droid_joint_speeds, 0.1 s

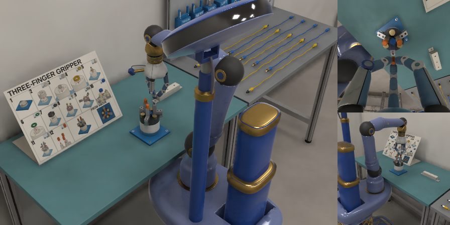R joints -18 -19 -18 113 -6 86 64, 314 -31 189, -1 -1 -100, 46 -89 0, 8, tips 0 -13 146, 10 6 147, -11 6 146. Torso joints 389. Base. Camera -679 967 1170, 54 -58 -61, -73 -68 1

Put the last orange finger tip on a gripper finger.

[0.00, 0.01, 0.01, 0.04, 0.01, -0.05, 0.02, 1.00, 0.000, 0.000, 0.000, 0.000, 0.000, 0.000, 0.000, 0.000, 0.000, 0.000, 0.000, 0.000, 0.00]
